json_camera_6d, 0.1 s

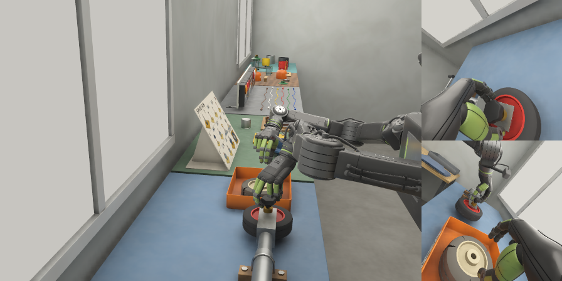R 206 75 1495, -19 98 -9, -37 -16 -91, 59, tips 15 10 124, 23 84 125, 7 84 125, -10 40 66, -21 39 60. L 172 177 1207, -1 95 30, 82 -16 54, 53, tips 15 -12 124, 24 -80 125, 7 -81 125, -10 -41 62, -22 -40 57. Base. Camera 652, 1 -95 -30
{"right": {"position": [0.206, 0.075, 1.495], "rotation": [0.907, 0.141, -0.396, -0.374, -0.159, -0.914], "gripper": 0.059, "thumb": [0.015, 0.010, 0.124], "index": [0.023, 0.084, 0.125], "middle": [0.007, 0.084, 0.125], "ring": [-0.010, 0.040, 0.066], "little": [-0.021, 0.039, 0.060]}, "left": {"position": [0.172, 0.177, 1.207], "rotation": [-0.567, -0.252, 0.785, 0.824, -0.161, 0.544], "gripper": 0.053, "thumb": [0.015, -0.012, 0.124], "index": [0.024, -0.080, 0.125], "middle": [0.007, -0.081, 0.125], "ring": [-0.010, -0.041, 0.062], "little": [-0.022, -0.040, 0.057]}, "base": [0.000, 0.000, 0.000]}

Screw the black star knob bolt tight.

{"right": {"position": [0.206, 0.076, 1.495], "rotation": [0.908, 0.139, -0.395, -0.374, -0.159, -0.914], "gripper": 0.059, "thumb": [0.015, 0.010, 0.124], "index": [0.023, 0.084, 0.125], "middle": [0.007, 0.085, 0.125], "ring": [-0.010, 0.041, 0.065], "little": [-0.021, 0.039, 0.059]}, "left": {"position": [0.172, 0.174, 1.207], "rotation": [-0.567, -0.253, 0.784, 0.824, -0.165, 0.543], "gripper": 0.051, "thumb": [0.015, -0.014, 0.124], "index": [0.024, -0.080, 0.125], "middle": [0.006, -0.080, 0.125], "ring": [-0.010, -0.041, 0.064], "little": [-0.022, -0.040, 0.058]}, "base": [0.000, 0.000, 0.000]}
